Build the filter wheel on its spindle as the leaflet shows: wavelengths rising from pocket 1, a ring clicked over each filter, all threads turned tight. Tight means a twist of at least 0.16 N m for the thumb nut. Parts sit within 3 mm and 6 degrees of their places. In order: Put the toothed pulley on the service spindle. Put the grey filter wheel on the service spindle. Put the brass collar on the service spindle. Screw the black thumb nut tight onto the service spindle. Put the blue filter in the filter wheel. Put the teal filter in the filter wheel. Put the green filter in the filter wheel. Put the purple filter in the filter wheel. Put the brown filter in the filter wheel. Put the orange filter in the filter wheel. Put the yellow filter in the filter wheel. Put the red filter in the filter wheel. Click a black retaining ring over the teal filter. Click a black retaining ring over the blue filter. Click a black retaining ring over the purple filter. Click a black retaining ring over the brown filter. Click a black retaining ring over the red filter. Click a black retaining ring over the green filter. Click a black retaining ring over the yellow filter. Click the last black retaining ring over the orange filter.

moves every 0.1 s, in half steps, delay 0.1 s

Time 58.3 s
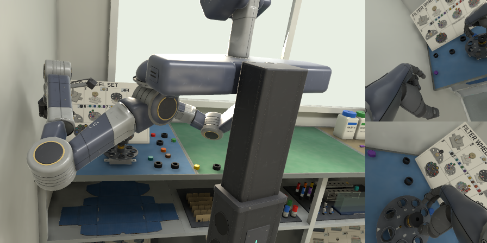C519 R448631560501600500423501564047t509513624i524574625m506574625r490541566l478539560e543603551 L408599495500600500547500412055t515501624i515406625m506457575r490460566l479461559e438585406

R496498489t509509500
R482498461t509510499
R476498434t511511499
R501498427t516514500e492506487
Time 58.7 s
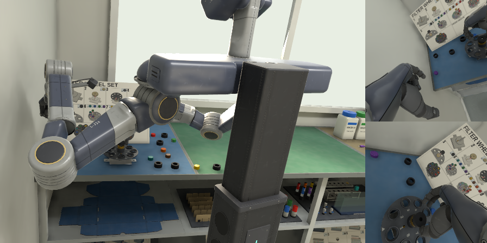C519 R446631553500600500423500563047t512513624i524574625m506575625r490541566l478539560e540603548 L408599495500600500547500412055t515501624i515406625m506457575r490460566l479461559e438585406

R536498451t511515499
R563500495t499500500
R566498534t495495501
R542502567t494494501
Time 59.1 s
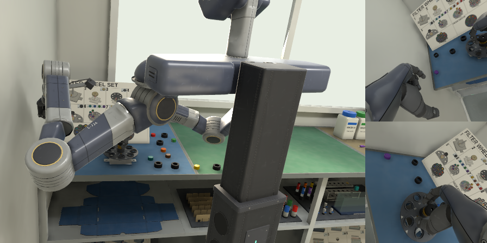C519 R454631549499600500422499563045t518523624i526579626m508586627r490541566l478539560e548608549 L407600494500600500547500412055t515501624i515406625m506457575r490460566l479461559e438585405

R510504570m498487498
R467500542i497492500
R439498503i499498500m500499500
R443498463t500499500m500501500e447470488
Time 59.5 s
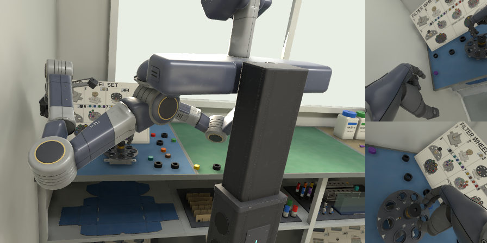C519 R449632559501600500423501564041t512517625i523574625m506573625r490541566l478539560e544604551 L408599495500600500547500412055t515501624i515406625m506457575r490460566l479461559e438585406

R465498436i500501500
R502496432t512508500
R539498453t508510500
R563500495t501503500
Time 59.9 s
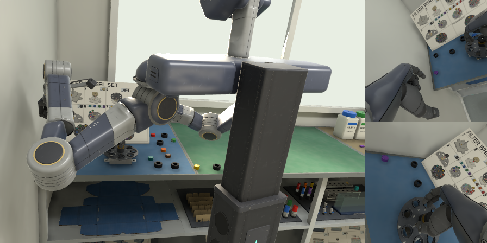C519 R447631548500600500423500564042t515518624i523575625m506575625r490541566l478539560e540603548 L407599494500600500547500412055t515501624i515406625m506457575r490460566l479461559e438585405

R566500534t499500500
R541502565
R508502568m498487498
R467500542i498491499m500496499e472470512
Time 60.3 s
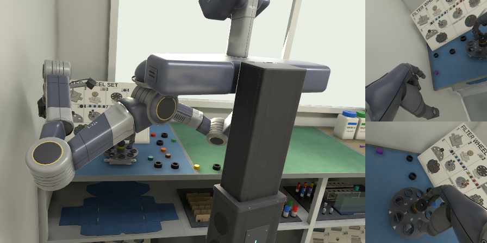C519 R455632557500600500423500564042t515519624i524576626m506575625r490541566l478539560e549607551 L408599495500600500547500412055t515501624i515406625m506457575r490460566l479461559e438585405

R441498505i500498500m500499500e447462500
R443498463m500501500e446472486
R465498436
R502496432t511509501
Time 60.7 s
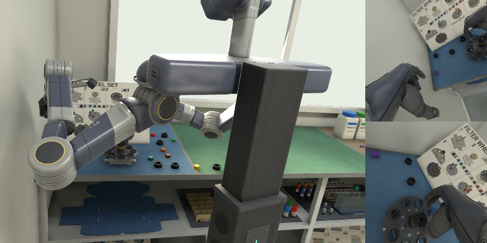C519 R445632553501600500423501563048t510511624i524574626m506574625r490541566l478539560e540602549 L408599495500600500547500412055t515501624i515406625m506457575r490460566l479461559e438585406

R541498454t508510500
R565500498t502502500
R564500534t499500500
R541502565
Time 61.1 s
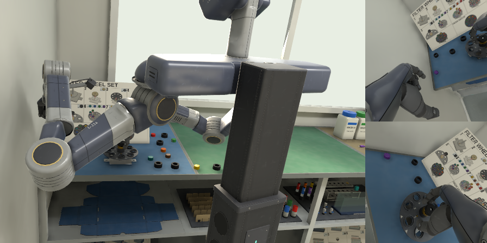C519 R454631550499600500422499563048t516520624i525580626m507585626r490541566l478539560e548608549 L407599494500600500547500412055t515501624i515406625m506457575r490460566l479461559e438585405

R510502568t499499500m499487498
R467500542i498492499m500496500e472470512
R439498505i500498500m500500501e447460500
R443498463
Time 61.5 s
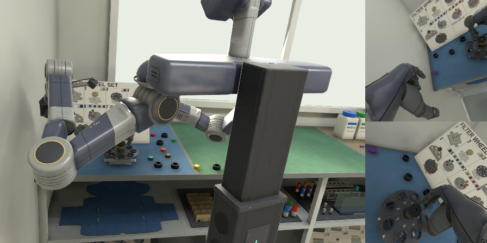C519 R449632559501600500423501564042t512517624i524574625m506574625r490541566l478539560e544603551 L408599495500600500547500412055t515501624i515406625m506457575r490460566l479461559e438585406

R465498436i500501500m500501500
R502498432t511509501
R541498456t508510500
R565500498t502503500
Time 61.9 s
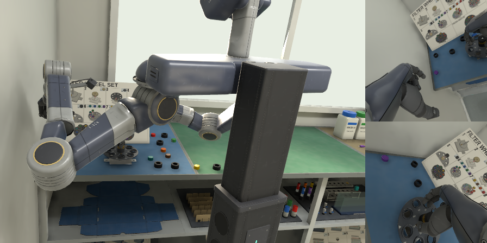C519 R448632547500600500423500564041t516519625i524575625m506575625r490541566l478539560e542605548 L407600494500600500547500412055t515501624i515406625m506457575r490460566l479461559e438585405

R564498534t499500500
R541502563
R510504568m498487498e507486521
R471500546i497491500
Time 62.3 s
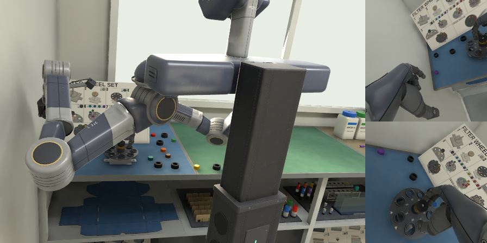C519 R455632557500600500423500563042t515519625i524577625m506575625r490541566l478539560e550607551 L408599494500600500547500412055t515501624i515406625m506457575r490460566l479461559e438585405

R440496507500502500500i499498500m500499500
R443498463
R465498436i500501500
R501498427t513507501m500501500
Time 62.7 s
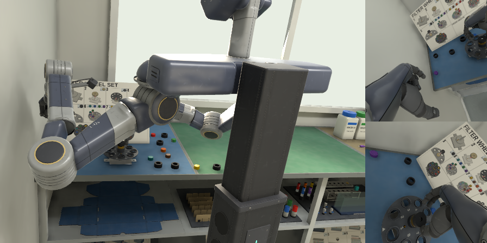C519 R446632554501600500423501564048t503511624i523574626m506574625r490541566l478539560e541602549 L408599495500600500547500412055t515501624i515406625m506457575r490460566l479461559e438585406

R536496447t516510500
R563500495t503503500
R560500531t499500500e548518517
R520502541
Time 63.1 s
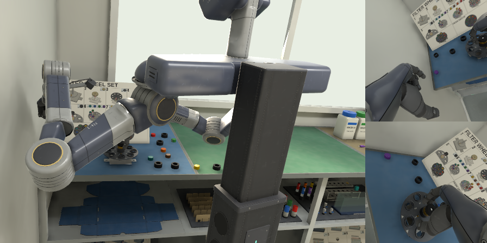C519 R453631548499600500422499562046t517520624i523575626m510587627r490541566l478539560e547608549 L407599494500600500547500412055t515501624i515406625m506457575r490460566l479461559e438585405

R486502538m496486498
R484500526m497486498
Rm500497500
R498498498m500501501
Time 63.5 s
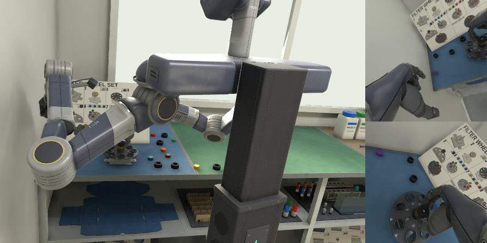C519 R451632554500600500423500564039t516519625i523575626m506572625r490541566l478539560e545605550 L408599495500600500547500412055t515501624i515406625m506457575r490460566l479461559e438585406

hold
Rm500502500
Rt499501500i500498500m500498500
Rt499505500i500494500m500494500
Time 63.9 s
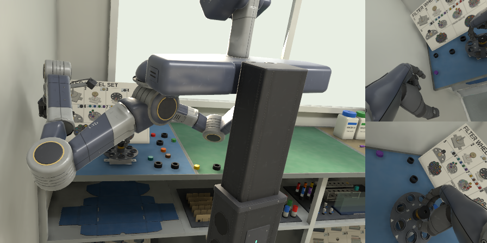C519 R450632553500600500423500564040t515519625i523575626m506574626r490541566l478539560e545605550 L408599494500600500547500412055t515501624i515406625m506457575r490460566l479461559e438585405

R504498501500502500500
Rt500505500i500494500m500494500
R502498498500502500500t500505500i500494500m500494500
Rt500505500i500494500m500494500
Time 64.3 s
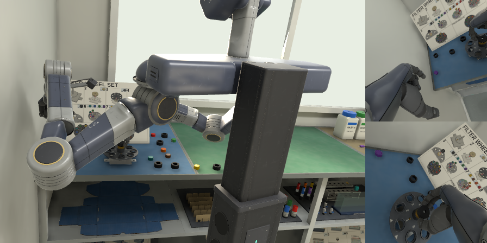C519 R451632553500600500424500565028t515524625i524567626m506567626r490541566l478539560e545605550 L408599494500600500547500412055t515501624i515406625m506457575r490460566l479461559e438585405

R502500498500502500500t500502499i500498499m500498499
R502500498500504500500t502517495i499492497m500492496r500500499l500500499
R502500498500508500500t504531489i498486495m500486493r500500497l501500497
R502498498500524500500t505538484i498482493m499482491
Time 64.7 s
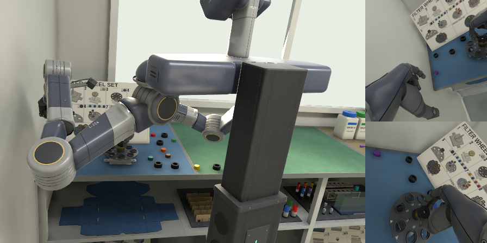C519 R451632553501600500426501568024t515526624i524565625m506565625r490541565l479539558e544605550 L408599495500600500547500412055t515501624i515406625m506457575r490460566l479461559e438585405

R502498498500546500500m499482492r500500497l501501497
R502498498500564500500i497482494r500500497l501501497
R502498500502574500500m500481492
R504498501502578500500t511535485r500500497l500500498
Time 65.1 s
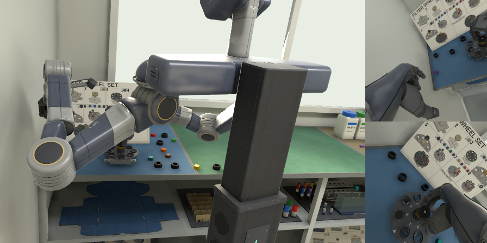C519 R450632553500600499455501589021t508528623i525563625m506566625r490541561l479540555e538603546 L408599494500600500547500412055t515501624i515406625m506457575r490460566l479461559e438585405

R506498501500580500500t515536485m498480491l500500498e439462462
R506498499500570500500t517535485m497479490r500501497l500500498
R506498499500554500500t519536484l500501498
R508498499498534500500
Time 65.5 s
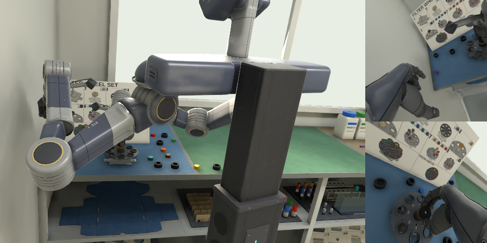C519 R450632553500600500510500600020t503529622i525561624m506567626r491541558l479540552e524596536 L407599495500600500547500412055t515501624i515406625m506457575r490460566l479461559e438585405

R510496498498516500500t524535485r499501498
Ri496483493m500482491l500501499
hold
Rt519534486i495480493m500484493r500501499
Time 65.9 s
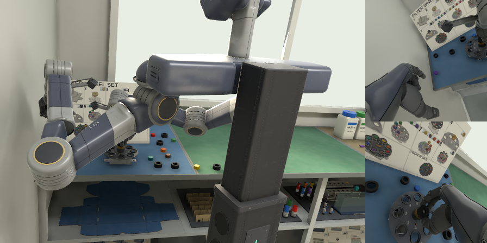C519 R451632553500600500516500599019t507530623i526564625m506563624r490542556l478542551e524595535 L408599495500600500547500412055t515501624i515406625m506457575r490460566l479461559e438585406

R498498498500502500500t511517495i497491497m499492497
Rt499500500i500501500m499500500r500500501
R498498500500502500500t500498500i500502500m499501500r500499501
R500498500t501497500i500503500m500502500
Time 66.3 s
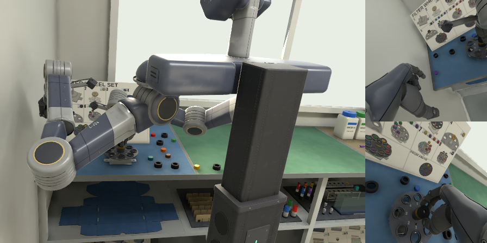C519 R451632553500600500517500598023t505528623i526566625m505565625r490542556l478542551e523594535 L408599494500600500547500412055t515501624i515406625m506457575r490460566l479461559e438585405

Rt502497500i500504500m500503500
R502496498t505491501i499508500m501508500r500499502l501498502
R502488498t507487501i499510500m501514499l501497503
R504474499500498500500t506490501i498508500m501510500r500499506l500499504
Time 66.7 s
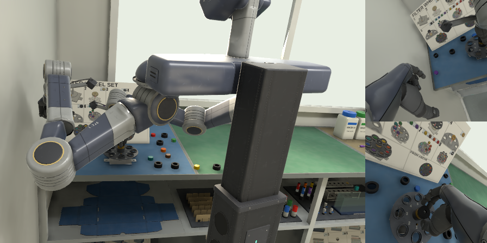C519 R450631553500600500518500598040t510519624i525574625m506574625r490541558l479540553e523594535 L408599494500600500547500412055t515501624i515406625m506457575r490460566l479461559e438585405

R503462509500488500500t504496501r500499504l500499503
R503458523500476500500t502500500m500500501
R501460533500468500500t502501500m500499500r500500502l500500502
R501466535500466500500r500500502l500500502
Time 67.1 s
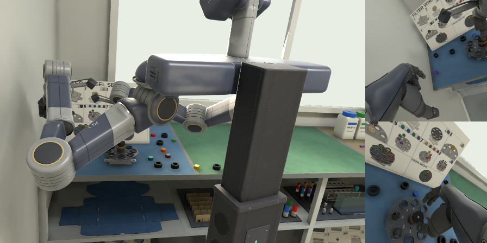C519 R450623557500600500502500600048t514515624i524578625m506579626r490540562l478539556e525593540 L408599494500600500547500412055t515501624i515406625m506457575r490460566l479461559e438585405

R499472532500472500500r500500502
R500478524500478502500r500500502l501500502
R502486514500486502500r500500502
Rl501500502
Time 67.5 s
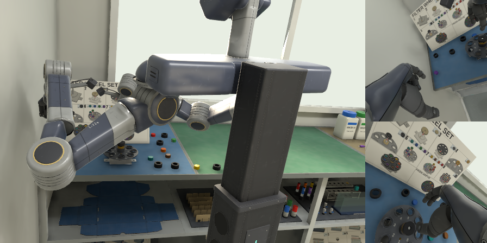C519 R450618563500600500485500599048t515515624i524578625m506578625r490540565l479539558e528592545 L408599495500600500547500412055t515501624i515406625m506457575r490460566l479461559e438585405

R502498500l500500501
hold
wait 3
Rt500496501i499505501m500495498
Rt500488501i496514501m499482487
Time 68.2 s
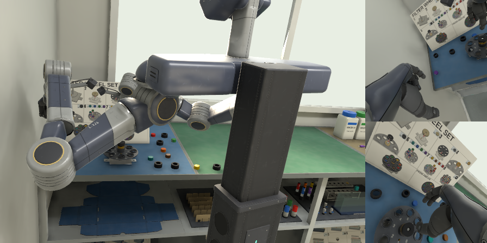C519 R450618563500600500485500599048t515515624i524578625m506578625r490540566l479539559e528592545 L408599494500600500547500412055t515501624i515406625m506457575r490460566l479461559e438585405

Rt500479500i495522500m499470469
Rt500478498i494521498m500473456
Rt501484498i495512497m501485466
Rt500492498
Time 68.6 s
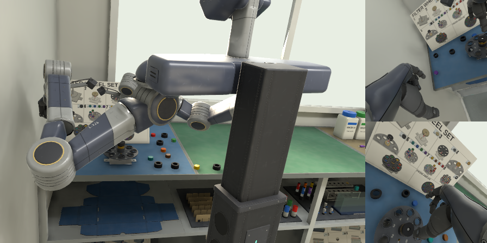C519 R450618563500600500485500599066t515493624i518603625m506545585r490540566l479539559e528592545 L408599494500600500547500412055t515501624i515406625m506457575r490460566l479461559e438585405

Rm500499494
Rm500500497
Rt500502501i499499500
R502500510500494500500t500514502i499491501
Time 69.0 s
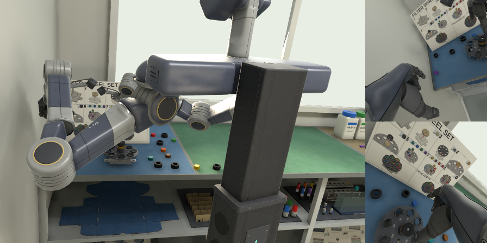C519 R450618563500600500485500599070t515488623i516602625m506543574r490540566l479539559e528592545 L408599494500600500547500412055t515501624i515406625m506457575r490460566l479461559e438585405

R500502526500482500500t500517501i499489500
R499512544500470500500i500493499
R497524560500458500500t500510499
R497546560500448500500t500514500i500493499e548518533
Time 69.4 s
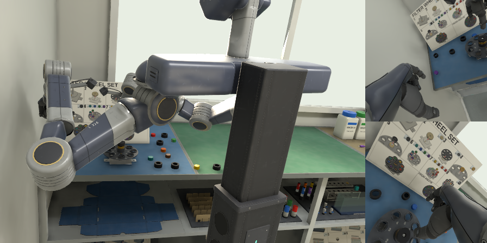C519 R449620570501600500469500595047t515505624i515589626m506543574r490540566l479539559e533594550 L408599494500600500547500412055t515501624i515406625m506457575r490460566l479461559e438585405

R498568552500442502500t500513500i500489500
R499578536500444502500t500505500i500488500
R501576518500450502500t500502500i500495500
R501566506502460502500t500502500i500495500
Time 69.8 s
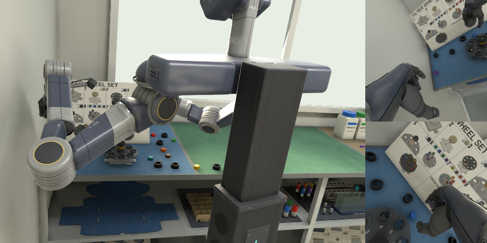C519 R448635580501600500433501574029t515516624i515578625m506543574r490540566l479539559e543600553 L408599495500600500547500412055t515501624i515406625m506457575r490460566l479461559e438585405

R502552502502472502500t500502500i500497500
R502530498500486502500t501502500i501495500
R504510499t501513498i502486497m500500498r500501498l500501498
R504502499500500500500t500504500i500495500m500501500r500501500l501500500
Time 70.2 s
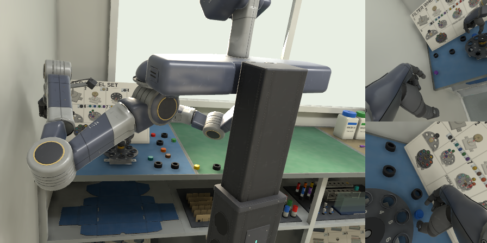C519 R448644581500600500421500562025t515519624i515573625m506543574r490540566l479539559e546603553 L408599494500600500547500412055t515501624i515406625m506457575r490460566l479461559e438585405

Rt499498500i499504500r500500501l500500501
Ri499508501m500500502
Rm500500501
hold
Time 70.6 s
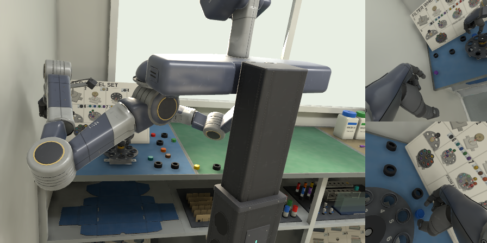C519 R448645581500600500421500562024t515520624i515574625m506544574r490540566l478539560e546603553 L408599494500600500547500412055t515501624i515406625m506457575r490460566l479461559e438585405

hold
R502498498
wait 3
R502510500t501505500i500496500
R504522501
R504524501i499496500
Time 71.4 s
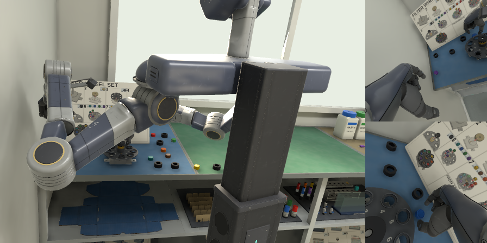C519 R448646581500600500421500562022t515521624i515573625m506544574r490540566l478539560e546604552 L408599494500600500547500412055t515501624i515406625m506457575r490460566l479461559e438585405

R502516500t500503500i500496500
R502508498t500503500i500496500
Ri500496500
Rt500503500i500496500
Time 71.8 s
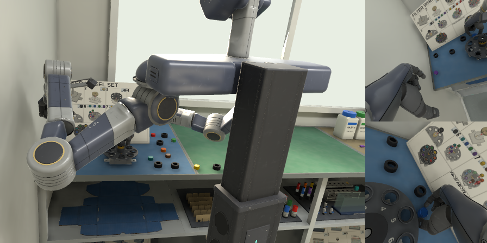C519 R448650581500600500421500562015t515526624i515568625m506544574r490540566l478539560e546605551 L408599494500600500547500412055t515501624i515406625m506457575r490460566l479461559e438585405

Rt500503500i500496500
Rt500503500i500496500
R502496498500498500500t500499500i500499500
R502480498t500504499i501495498m500500499r500500499l501500499
R502458500500496500500t500509498i501490497m500500497r500500497l501500497
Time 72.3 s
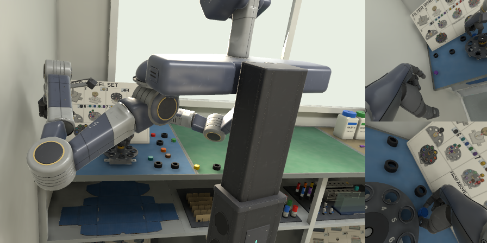C519 R448649581501600500421500561012t515527624i515565626m506544574r490540566l478539560e546604552 L408599494500600500547500412055t515501624i515406625m506457575r490460566l479461559e438585405

R502436498500482502500t501513497i502489497e503478523
R503422492500464500500i501490497m500500497r500500497l501500497
R501412480500452500500i501489497m500500497r500500497l501500497
R499406465500444500500t501512497m500500497r500500497
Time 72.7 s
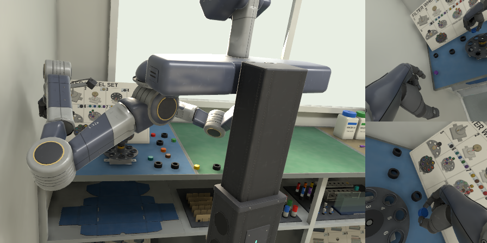C519 R448635580500600500411500545010t515529624i516563625m506544571r490540563l479539556e547599557 L408599494500600500547500412055t515501624i515406625m506457575r490460566l479461559e438585405

R497418443500442500500m500500497r500500497l500500498
R493436424500442500500m500500497r500500497l500500498
R492464408498442500500
R493488400498444500500m500500497r499501498l500501498
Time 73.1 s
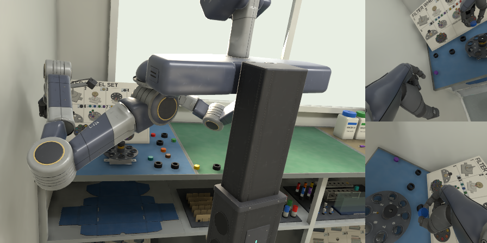C519 R446619566500600501400500504010t515529624i515563625m506544567r491540559l479539553e544594558 L408599494500600500547500412055t515501624i515406625m506457575r490460566l479461559e438585405

R493510402500444500500
R492528408500444500500m500500497r500501498e481504481
R494546430498450500500e483506481
R499558455498458500500m500501498r500501499l500501499e487510482
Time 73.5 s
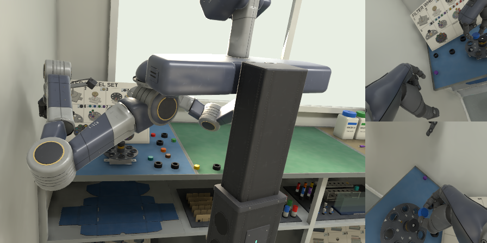C519 R444623546500600500407500462010t515529624i515563625m506544564r490541557l479540552e540595554 L408599494500600500547500412055t515501624i515406625m506457575r490460566l479461559e438585405

R501554478500470500500
R503540494500484502500
R502520498500494502500r499502499l500501500
hold
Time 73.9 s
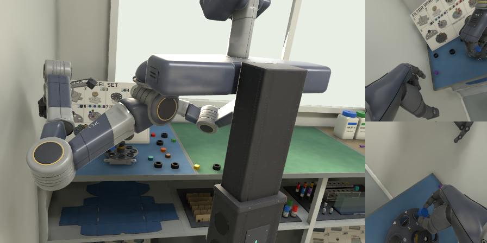C519 R443633542500600500416500445011t515529624i515563625m506545562r490542556l478541551e539598552 L408599495500600500547500412055t515501624i515406625m506457575r490460566l479461559e438585406

hold
hold
R504508501
R504516499
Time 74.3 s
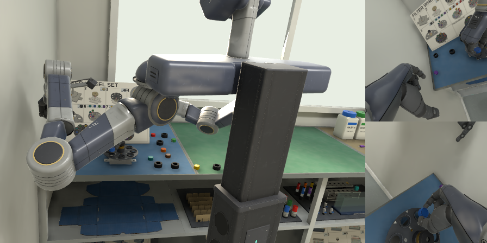C519 R443634542500600500416500445011t515529624i515563625m506545562r490543556l478542551e539598552 L408599494500600500547500412055t515501624i515406625m506457575r490460566l479461559e438585405

R504518499
R502514498
R502510500
R502506500
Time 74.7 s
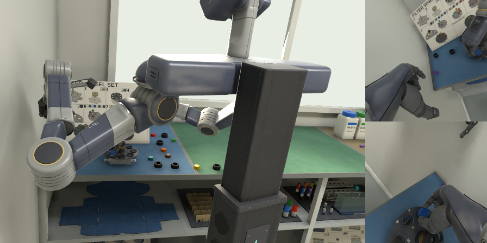C519 R443638542500600500416500445011t515529624i515563625m506545562r490543556l478542551e539599551 L408599494500600500547500412055t515501624i515406625m506457575r490460566l479461559e438585405

R504504499
R504502499
hold
R502500500
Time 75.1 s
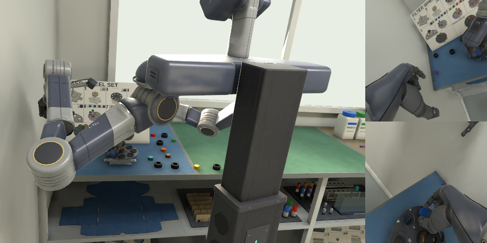C519 R444639542500600500416500445011t515529624i515563625m506545562r490543556l478542551e539600551 L408599494500600500547500412055t515501624i515406625m506457575r490460566l479461559e438585405

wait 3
Rt501507498i501494498
Rt500501500i500499500
R502498498500502500500t500499500i500501500
Rt500497500i500502500
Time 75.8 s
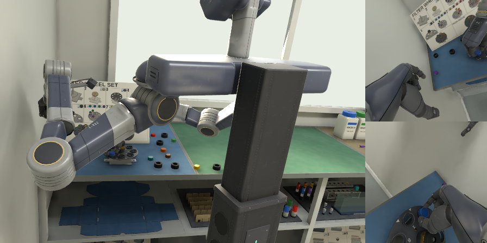C519 R443639542500600500416500446012t515528624i515565625m506545562r490543556l478542551e539600551 L408599494500600500547500412055t515501624i515406625m506457575r490460566l479461559e438585405

R504498499t500496500i500503500
R504494499t500493500i500507500m500499502r500499502l500499501
R502478498t500493500i500508500m500499507r500498504l501498503
R506460501m500499509r501497505l501498506
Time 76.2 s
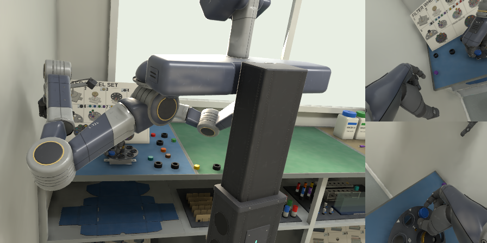C519 R444637542500600500416500446022t515521624i515572625m506544565r490542558l478541552e539599551 L408599494500600500547500412055t515501624i515406625m506457575r490460566l479461559e438585405

R523446511500512500500m500499507r500499506l500499504
R545442523500528500500i500501500m500500505
R571456537500538500500r500501503l500500502
R590474548500542500500r500500502e582534522
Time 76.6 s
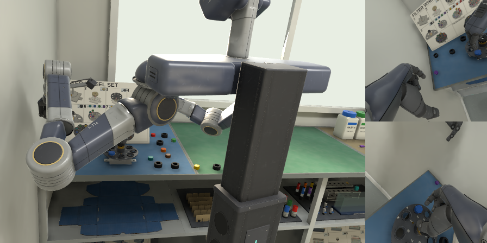C519 R452626547500600500408500462025t515519624i515574625m506543573r490541564l478540557e548602555 L408599494500600500547500412055t515501624i515406625m506457575r490460566l479461559e438585405

R599490553500544500500m500500501r500500502
R599504553500544500500l501500501
R593528551498544498500
R584550545498544498500l500500501
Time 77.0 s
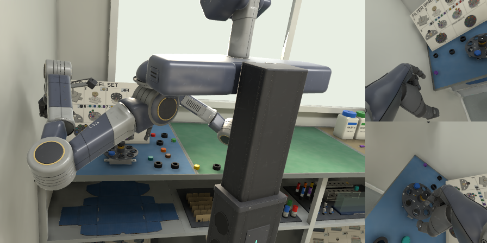C519 R473627558499600500400499495025t515519624i515575625m506543574r490541565l479540558e567612554 L408599495500600500547500412055t515501624i515406625m506457575r490460566l479461559e438585405

R560566531500540498500
R536570518502532498500l500499501
R517562509502522498500
R508546503500514500500
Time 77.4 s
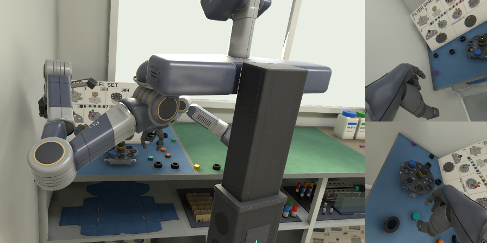C519 R482641563500600500402500519025t515519624i515575625m506543574r490541566l478539559e576622544 L408599494500600500547500412055t515501624i515406625m506457575r490460566l479461559e438585405

R504524501
hold
R502500498
hold
R502500498t500504500i500496500
